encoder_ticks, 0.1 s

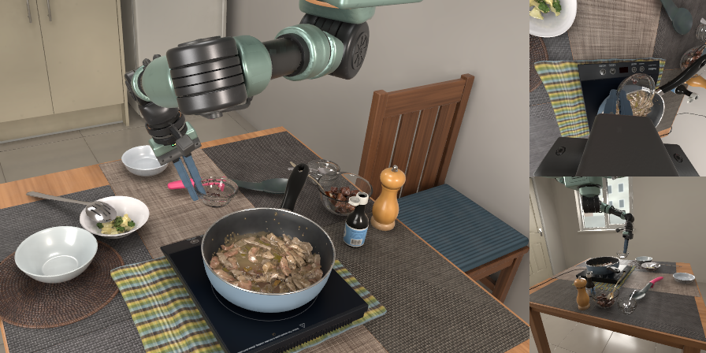R joints -120 98 113 130 -103 -70 2, 195 171 176, -7 -33 -94, -7 -94 34, 5. Torso joints 619. Camera -597 523 757, 72 -46 -53, -50 -86 7
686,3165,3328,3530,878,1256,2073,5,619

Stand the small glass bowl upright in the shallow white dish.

760,3130,3311,3472,873,1290,1973,0,620
